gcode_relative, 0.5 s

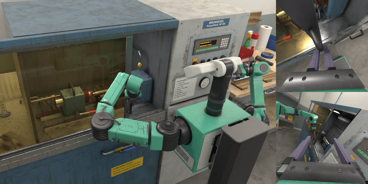R 307 -255 406, 46 89 -7, 83 -40 39, 80. L 497 128 186, 47 -18 -86, -36 -93 0, 14. Camera -503 675 979, 73 -43 -53, -48 -88 5

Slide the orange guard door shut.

T1 G91 G1 X0.0 Y-0.5 Z-0.1
T2 G91 G1 X0.5 Y-119.4 Z-0.5 A0.0 B0.0 C0.0 S0.3
